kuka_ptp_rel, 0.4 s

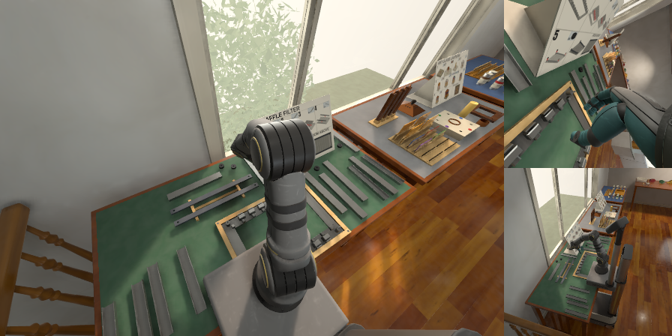R joints 18 19 5 117 -48 66 99, 347 -188 151, -38 -1 -92, 0 -100 1, 43, tips 13 12 104, 18 67 105, 3 67 105. Torso joints 573. Base. Camera 6 119 742, 56 -33 -76, -51 -86 0

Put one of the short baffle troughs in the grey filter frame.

PTP_REL {A1 -4.31, A2 21.82, A3 0.15, A4 -27.11, A5 1.15, A6 6.14, A7 -1.38}
GRIP(43.1)
